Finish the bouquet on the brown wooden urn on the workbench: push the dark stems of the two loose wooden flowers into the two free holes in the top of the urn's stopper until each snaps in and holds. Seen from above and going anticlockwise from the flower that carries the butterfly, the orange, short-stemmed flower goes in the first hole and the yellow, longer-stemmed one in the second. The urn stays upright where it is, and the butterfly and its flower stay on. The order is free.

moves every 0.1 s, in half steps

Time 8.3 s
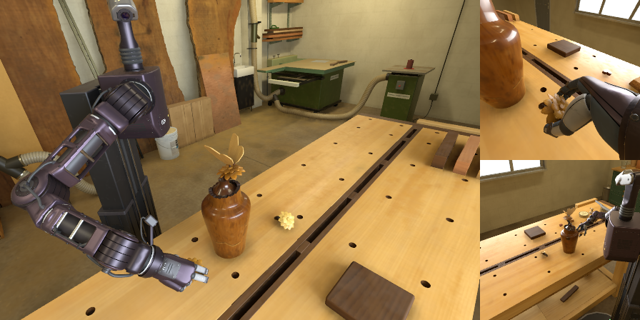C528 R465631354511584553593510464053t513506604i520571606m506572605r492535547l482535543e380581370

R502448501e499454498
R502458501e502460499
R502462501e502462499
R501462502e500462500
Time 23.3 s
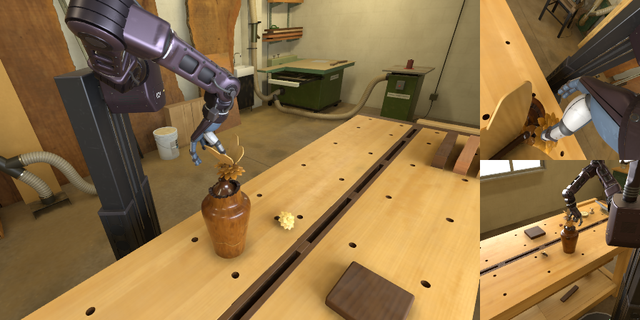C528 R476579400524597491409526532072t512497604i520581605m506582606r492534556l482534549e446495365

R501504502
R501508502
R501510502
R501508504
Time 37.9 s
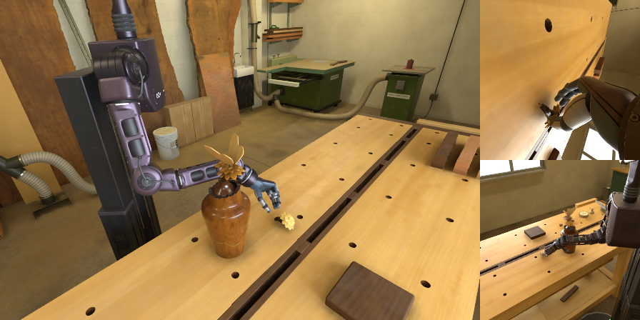C528 R521639420536572440569523569029t513519605i520560605m505560605r492534556l482533550e427598409

R505496511513496550500e563490517
R498490523515488546500e556490515
R497486524513488532500e541492511
R498490513507494517500
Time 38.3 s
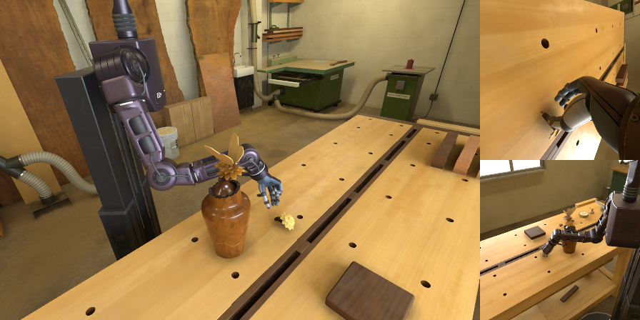C528 R521637424518584449556534576029t513519605i520560605m505560605r492534556l482533550e438596412

R497496505502498506500
hold
hold
hold
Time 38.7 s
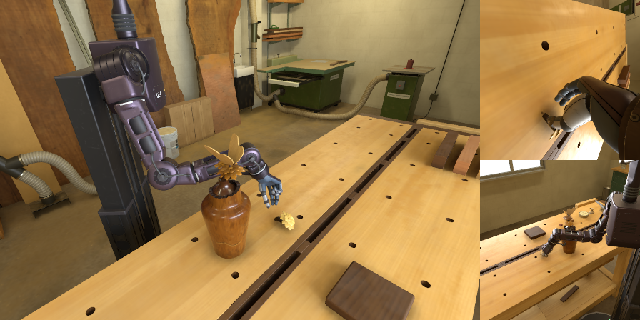C528 R520637424517585450555534576029t513519605i520560605m505560605r492534556l482533550e439596412

Re498502509
Re494508531
Re492512552
Re493512562
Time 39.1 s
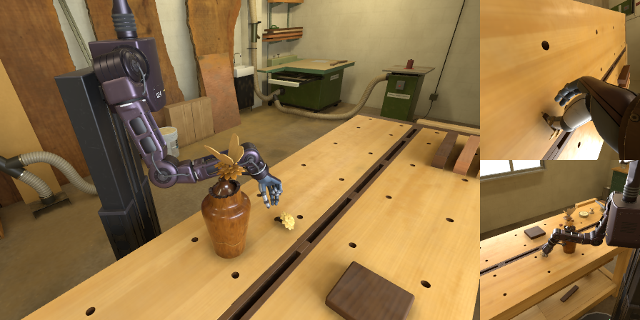C528 R520637424517585450555534576029t513519605i520560605m505560605r492534556l482533550e438597418

Re496508564
Re498504544
hold
hold
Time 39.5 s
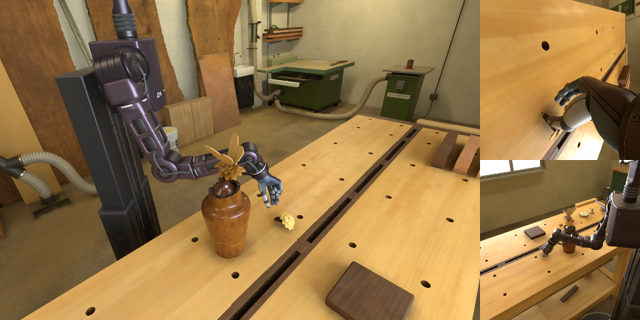C528 R520637424517585450555534576029t513519605i520560605m505560605r492534556l482533550e437599427

hold
hold
R514506492504500505500t500501500i500499500m500499500e522492481
R527514478506500513500e545482462
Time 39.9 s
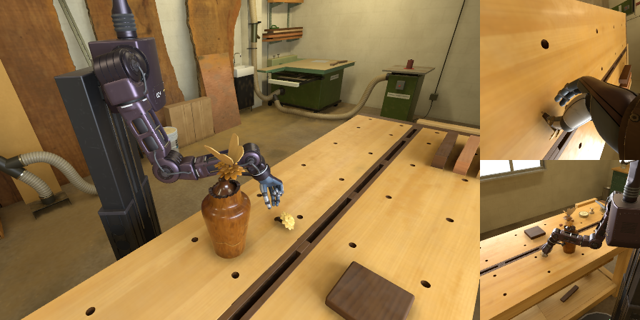C528 R522638423515586451554534577028t513519605i520560605m505560605r492534556l482533550e439598426

R531516470506502515500e551478454
R526516474508502512500e544476458
R515518481505500509500e528482467
R505518488e512490478
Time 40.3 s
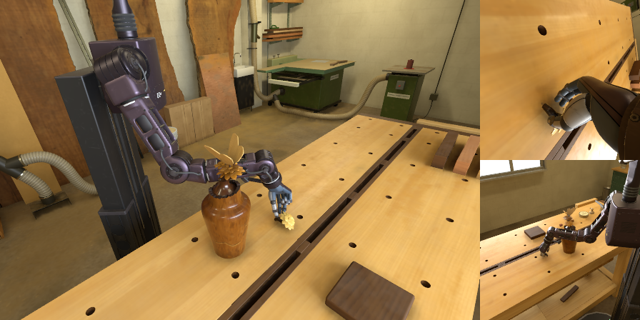C528 R527643417507589454552536578027t513520605i520559605m505559605r492534556l482533550e448593417

R499510496500500500500
R498504501
hold
hold
hold
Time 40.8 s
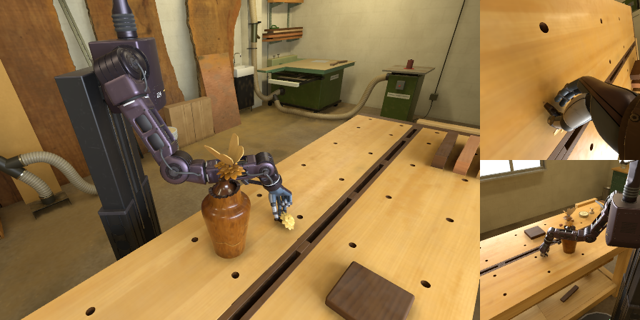C528 R527644417507589454552536578027t513520605i520559605m505559605r492534556l482533550e448593416

R499506498496502501500t500503499m500499499r500500499
R499512496494502502500t500509498i500497500m500496499r500500498l500500499e506496492
R499514496495502504500t500503499i500499500m500498499r500500499l501500500e506494486
R501510496495500504500t500508498i500497499m500496499r500500499l500500499e507494488
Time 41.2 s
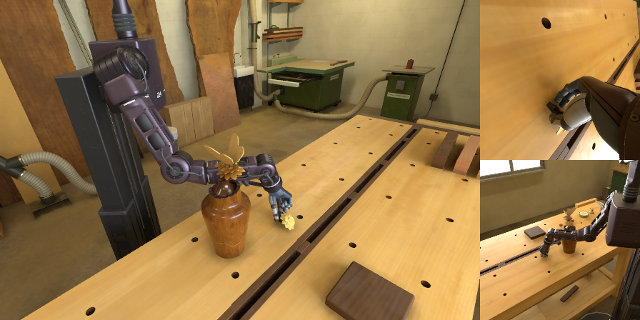C528 R526646416505587452552539576019t513525603i520558605m505556604r492534555l482533550e449593415

R499506498496500501500t500496501i500500501m500501501r500500501l500500501e504496493
hold
Rt500494502i500501501m500502501
Rt500502501i500495500m500496500
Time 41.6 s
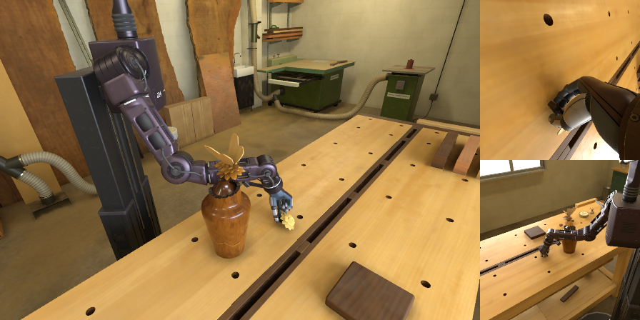C528 R527647416505587450552540575022t513522604i519557606m505557605r492534555l482533550e449592414

Rt500504500i501494500m500495500
Rt500506500m500495500
Rt500506500i500494500m500495500
Rt499500500i500494500m500500499
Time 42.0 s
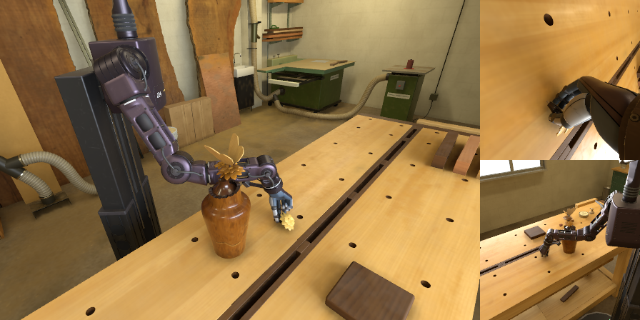C528 R526647416505587450552540575015t513525605i520551606m505553606r492534555l482533551e449592414

Rt500505499i499497499m500498499l500500499
Rt501512496i499495498m500495498r500500498l500500498
Rt502520493i498494497m500492497l501500498
Rt502520493i498492497r500500497l501500498
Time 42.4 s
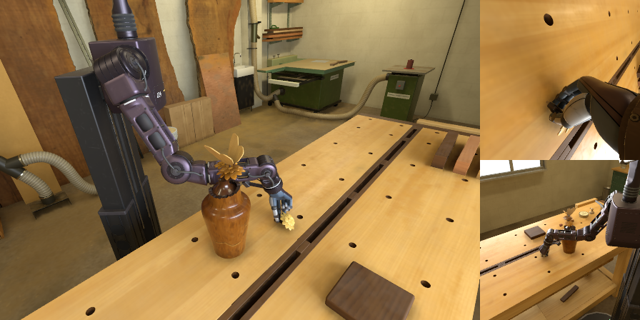C528 R527647416505587450552540575013t513526605i520550606m506552605r492534554l482533549e449592414

R499494502i498490496m499491496l501500498
R499490502m499490496r500500498
R500484506r500500498l500500498
R500478513r500500498l500500498
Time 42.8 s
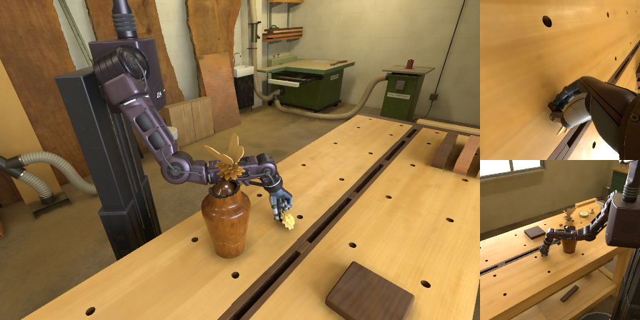C528 R527645416505587450552540575012t513526604i520550605m505552605r492533552l483533547e449592414

R497470524
R494466529r500500498l500500498
R494476523e499500496
hold
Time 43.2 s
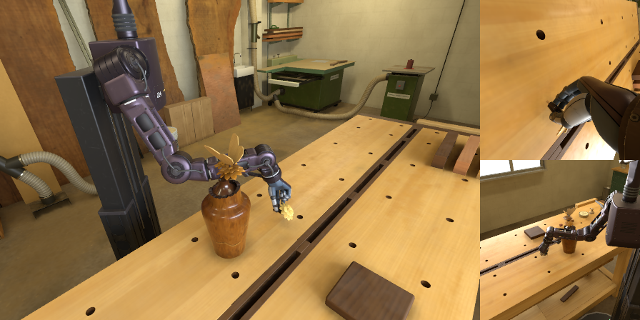C528 R526639420505587450552540575012t513526604i520550605m505552605r492533550l482533545e449592414

Rm499491497r500501498l500501499
hold
hold
R499496519500502500500e501500498
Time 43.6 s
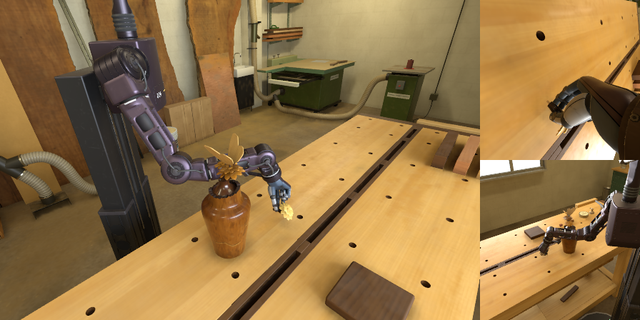C528 R526639420505587450552540575012t513526604i520550605m505552606r492534548l482534544e449592414

R499494538501506498500m500491496r499501499l500501499e502500499
R498492559504510493500e499502511
R497492576505514490500e499504517
R498494592507520488500e501502518
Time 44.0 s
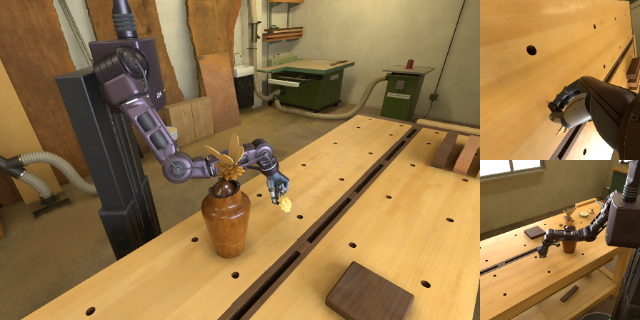C528 R526638431505588452558537572012t513526604i520550605m505552606r491535547l482535543e449593415

R497496599511524486500e505500517
R498502601512528484500e508500521
R497506599511528482500e509500524
R497510599511530482500e509500533
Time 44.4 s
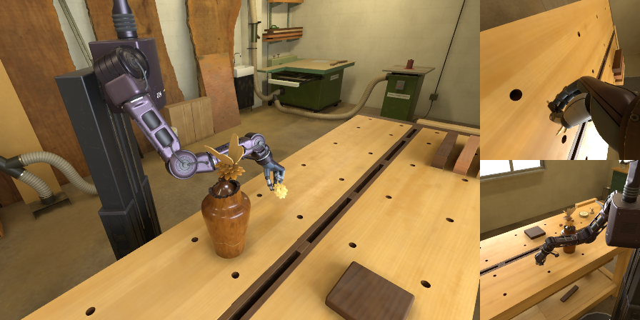C528 R526638449506590457573526563012t513526604i520550605m505552606r491535547l482535543e451593420

R497514597513530482500e502504551
R497516588513530482500
R495516583512528484500
R495516568509522487500e495500556
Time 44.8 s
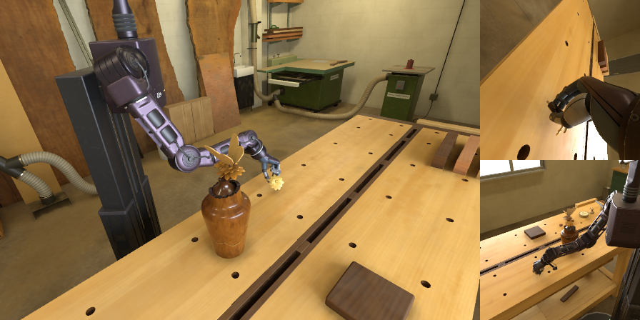C528 R525641471509593464589509546012t513526604i520550605m505552606r491535547l482535543e450594433

R497514553505518490500e506494536
R499514534504510493500e510492520
R499516519503506495500e509494510
R498516509e509496502
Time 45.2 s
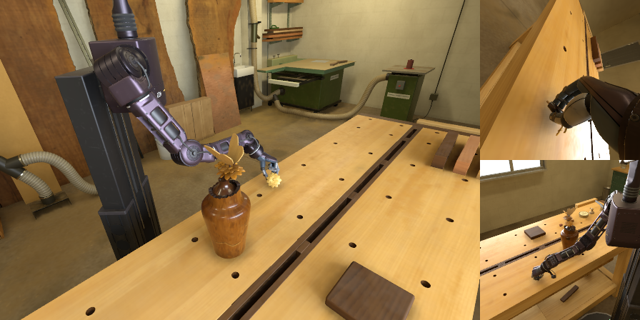C528 R525645479511593466593503537012t513526604i520550605m505552606r491535547l482535543e451592438

R499512504e510498497
hold
R500502500
hold
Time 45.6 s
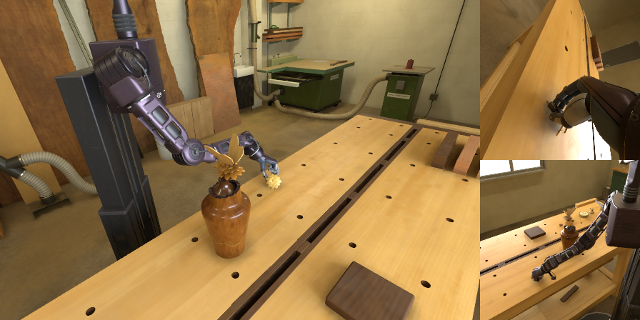C528 R525646479511593466593503537012t513526604i520550605m505551605r491535547l482535543e452592438

hold
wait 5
Rt501510497i500495498m500495498r500501500
R500500500t501500500i500499500m500499500r500500499
Rt500498500i500502500m500502500r500499500
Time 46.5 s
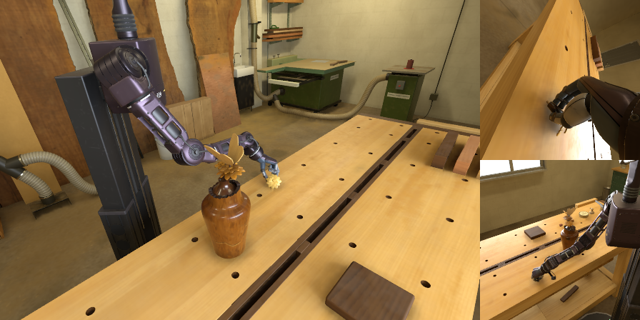C528 R525646479511593466593503537013t513525605i520550605m505552606r491535547l482535543e452592438

Rt500496500i500504500m500504500r500499500
R498500501t500494500i500509500m500508500r500500501l500500501
Ri500508500r500501504l501498502
Rt500497500i500505500m500504500r500499504l500498504
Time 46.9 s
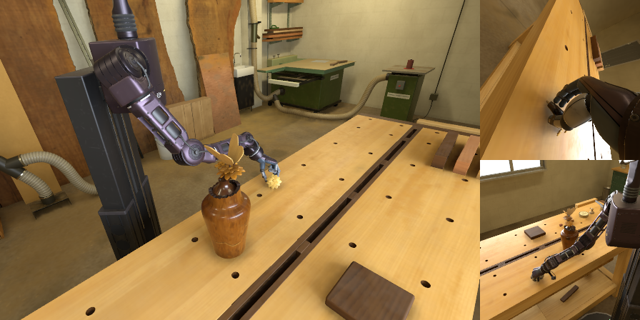C528 R525647479511593466593503537026t513520605i520558606m505558606r492535548l482535544e452592438

Rr500499503l500499503
Rt500501500r500499505l500500502
Rl500501503
R499496502t500497500i500504500m500503500
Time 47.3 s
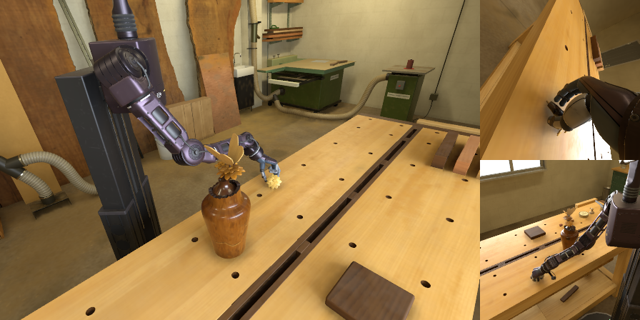C528 R525647479511593466593503537027t513519605i520559606m505559606r492533554l482533547e452592438

R497490505l500500501e505496496
R498484507502500501500t500489500i500511500m500510500r500500501l500500501e508496493
R500482506507502504500t500480500i500519500m500519500
R502482506512504505500
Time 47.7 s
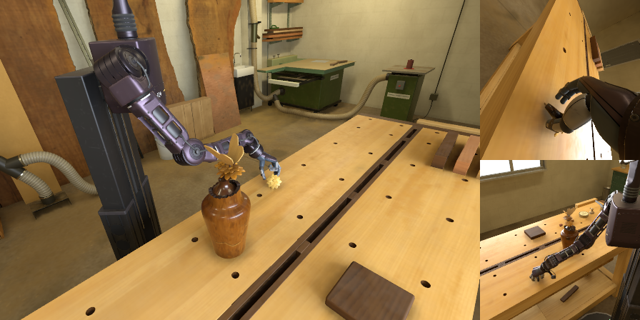C528 R525644480510594467593503537040t513513605i520566606m505566606r492534555l481534549e453592437

R502484506519508507500l501499501
R503486503523510508500
R506490500528510509500
R508490498530510510500
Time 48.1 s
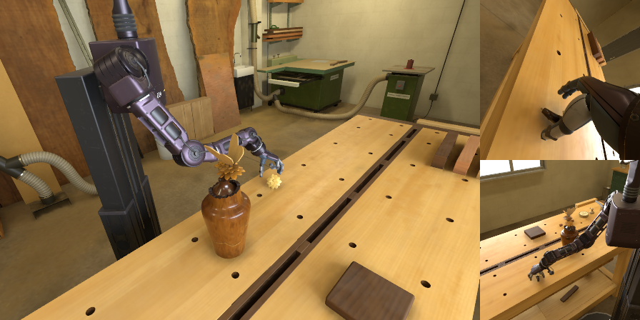C528 R526641481503599483595503531070t513498605i520581606m505580606r492534555l482533550e453592435

R507488494532512509500
R505486490531512508500
R506486486531514508500
R505488482533514505500
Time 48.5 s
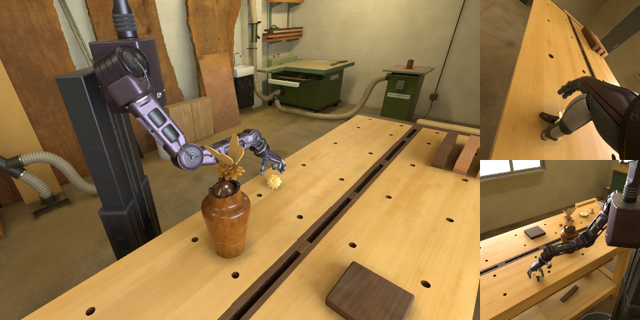C528 R527639480496600506597502523070t513497605i520581606m505580606r492534555l482533550e452593431

R503492476533514505500e489504464
R502496472532514503500e492500452
R502500472530514504500e493500454
R502504472532512503500e490502457
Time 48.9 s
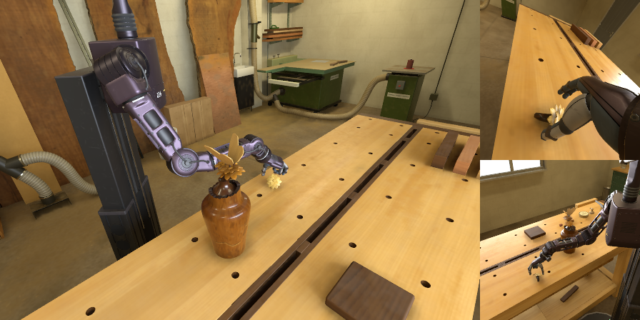C528 R528637475495595530599501513070t513497605i520581606m505580606r492534555l482533550e450593422

R500508473533512505500e489500462
R501512475533512505500e489500468
R500514479533512507500
R499516482533512507500
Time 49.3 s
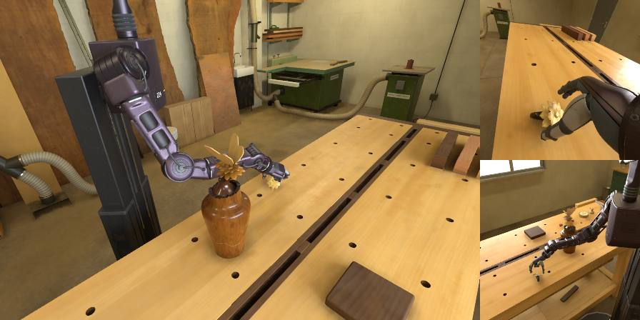C528 R528639470495585552600503505070t513497605i520581606m505580606r492534555l482533550e448593415

R499516484532510509500
R499512490525508507500
R499506496513504502500
R498502501
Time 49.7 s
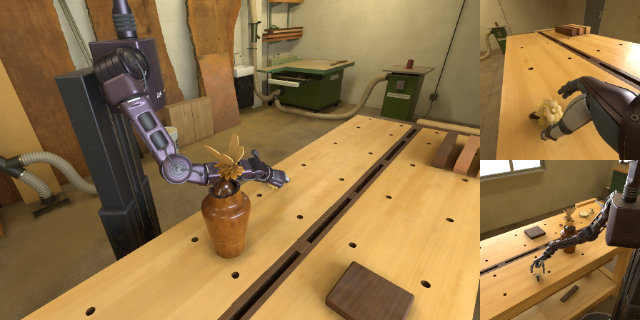C528 R528642468495574567600507500070t513497605i520581606m505580606r492534555l482533550e447593413

hold
hold
R498506509498500501500
R498514515499502502500
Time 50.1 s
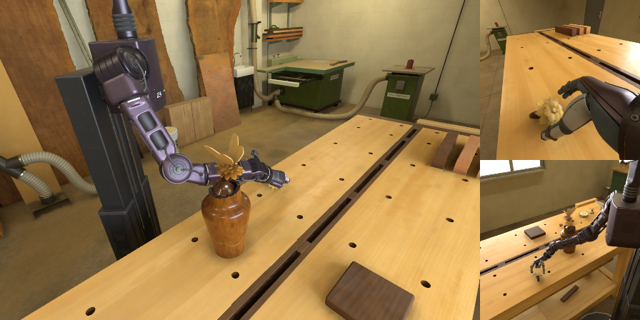C528 R528642468495574567600507500070t513497605i520581606m505580606r492534555l482533550e447593414

R497518520499502502500
R499516517
R500512513498500501500
R498508509
